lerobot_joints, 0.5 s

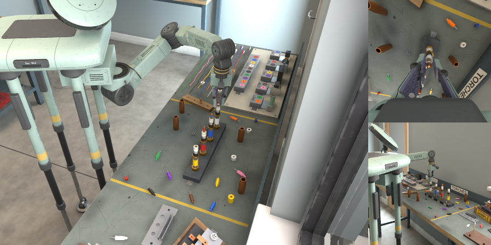R joints -43 115 73 101 61 101 34, 662 -111 1023, 0 0 -100, 99 -15 0, 18. Torso joints 603. Base. Camera 444 -1230 1854, 5 76 -64, 100 -6 0
{"j1.pos": -42.7, "j2.pos": 115.3, "j3.pos": 72.6, "j4.pos": 100.6, "j5.pos": 61.3, "j6.pos": 100.9, "j7.pos": 34.0, "grip.pos": 15, "t1.pos": 603.0, "forward.pos": 0.0, "left.pos": 0.0, "turn_left.pos": 0.0}

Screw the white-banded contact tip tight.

{"j1.pos": -43.2, "j2.pos": 116.0, "j3.pos": 73.0, "j4.pos": 100.8, "j5.pos": 60.7, "j6.pos": 100.1, "j7.pos": -28.1, "grip.pos": 15, "t1.pos": 602.6, "forward.pos": 0.0, "left.pos": 0.0, "turn_left.pos": 0.0}
